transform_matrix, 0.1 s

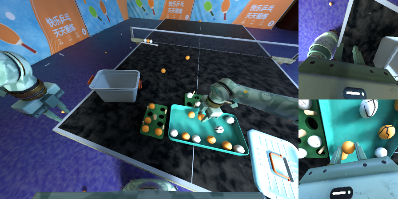R 457 -294 814, 0 0 -100, -100 -6 0, 39. L 379 348 959, 0 0 -100, 97 -22 0, 30. Base. Head 0 50. Camera 171 0 1301, 64 0 -77, 0 -100 0
right matrix: 0.061 -0.998 0.003 0.457 -0.998 -0.061 0.001 -0.294 -0.001 -0.003 -1.000 0.814; gripper: 0.039
left matrix: 0.222 0.975 -0.001 0.379 0.975 -0.222 0.000 0.348 0.000 -0.001 -1.000 0.959; gripper: 0.030
base: 0.000 0.000 0.000
head: 0.001 0.872

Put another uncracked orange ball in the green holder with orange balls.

right matrix: 0.062 -0.998 0.002 0.460 -0.998 -0.062 0.002 -0.273 -0.002 -0.002 -1.000 0.849; gripper: 0.037
left matrix: 0.222 0.975 0.000 0.379 0.975 -0.222 0.000 0.348 0.000 0.000 -1.000 0.959
